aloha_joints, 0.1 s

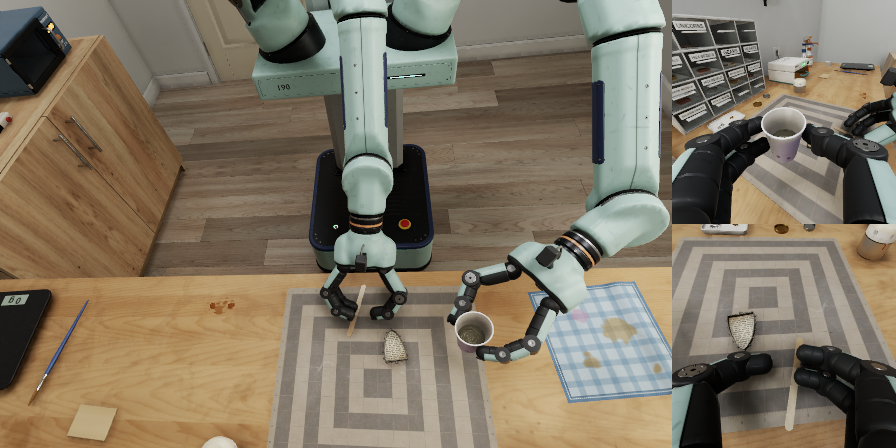R joints -49 80 -41 87 129 -5 8, 755 23 20, 62 -9 -78, -13 -99 0, 26, tips 0 -25 159, 15 23 160, -15 23 160. L joints 17 63 -6 69 58 66 -61, 829 204 138, 52 -78 -34, -83 -56 0, 41, tips 0 33 176, 15 -31 178, -15 -30 178. Torso joints 533. Camera 1044 85 744, -57 -14 -81, -5 99 -14
[0.291, 1.091, -0.112, 1.203, 1.017, 1.159, -1.069, 0.27, 0.000, 0.033, 0.176, 0.015, -0.031, 0.178, -0.015, -0.030, 0.178, -0.850, 1.390, -0.709, 1.514, 2.256, -0.082, 0.145, 0.17, 0.000, -0.025, 0.159, 0.015, 0.023, 0.160, -0.015, 0.023, 0.160, 0.533]

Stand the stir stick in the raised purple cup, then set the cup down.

[0.290, 1.089, -0.112, 1.205, 1.019, 1.157, -1.070, 0.24, 0.000, 0.031, 0.176, 0.015, -0.029, 0.178, -0.015, -0.029, 0.178, -0.838, 1.356, -0.682, 1.529, 2.251, -0.107, 0.138, 0.18, 0.000, -0.025, 0.159, 0.015, 0.023, 0.160, -0.015, 0.028, 0.163, 0.532]
